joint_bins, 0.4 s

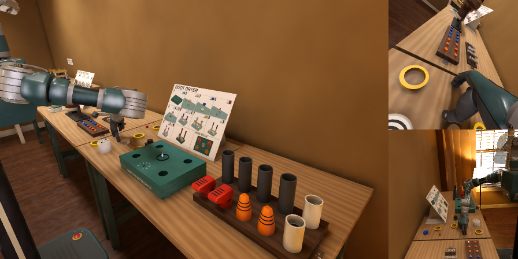R joints 71 30 -99 106 63 -40 9, 439 88 14, 0 1 -100, 28 96 1, 66, tips 15 6 124, 23 87 126, 6 88 125, -10 40 66, -22 39 60. Torso joints 611. Base. Camera -31 -1044 498, 63 68 -37, 72 -69 -5

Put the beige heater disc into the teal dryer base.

139 138 134 141 141 120 125 146 128 133 128 128 124 128 128 124 128 128 128 128 128 128 128 128 128 128 128
